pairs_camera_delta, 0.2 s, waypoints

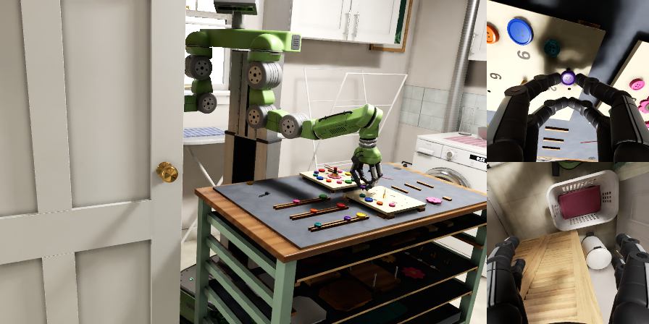R -598 -111 1785, -6 96 27, 34 28 -90, 126, tips 18 -74 147, 18 74 147, -18 74 147, -18 -74 147. L 445 79 1485, 8 92 39, -67 -24 70, 15, tips 18 16 146, 18 -16 146, -18 -5 142, -18 7 142. Base. Camera 522, 6 -96 -27

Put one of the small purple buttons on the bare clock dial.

R: position x=+0 y=+0 z=+0 rotation rx=-0.1 ry=+0.0 rz=+0.0 thumb thumb_x=+0 thumb_y=+0 thumb_z=+0 index index_x=+0 index_y=+0 index_z=+0 middle middle_x=+0 middle_y=+0 middle_z=+0 ring ring_x=+0 ring_y=+0 ring_z=+0 | L: position x=-2 y=+8 z=+2 rotation rx=+0.3 ry=-0.4 rz=-0.1 grip=-15 thumb thumb_x=+0 thumb_y=-12 thumb_z=-5 index index_x=+0 index_y=+17 index_z=-8 middle middle_x=+0 middle_y=+8 middle_z=-4 ring ring_x=+0 ring_y=-8 ring_z=-4 | base forward=+1 left=-1 turn_left=+0.0
